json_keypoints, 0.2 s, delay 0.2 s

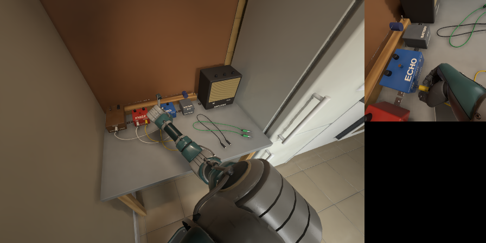R 620 -405 45, 69 0 -73, -44 -79 -42, 11, tips 15 29 124, 16 66 125, 6 44 70, -10 40 64, -22 40 56. Base. Head -46 47. Camera 109 -61 684, 47 -49 -74, -72 -69 0
{"arm": {"points": [537.9, -405.4, 132.4, 627.1, -392.8, 51.7, 613.5, -417.2, 38.8], "thumb": [14.8, 29.1, 124.0], "index": [15.6, 65.8, 125.3], "middle": [6.1, 43.9, 69.9], "ring": [-9.7, 40.2, 63.7], "little": [-21.7, 40.1, 55.8]}, "base": [0.0, 0.0, 0.000], "head": [-0.804, 0.824]}

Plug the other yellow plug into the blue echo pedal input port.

{"arm": {"points": [516.1, -395.6, 127.0, 606.4, -381.8, 47.6, 593.1, -406.7, 34.3], "thumb": [14.7, 29.3, 123.9], "index": [15.5, 65.2, 125.2], "middle": [6.4, 44.0, 73.2], "ring": [-9.7, 40.2, 65.5], "little": [-21.8, 40.0, 57.7]}, "base": [-0.1, 0.0, 0.000]}
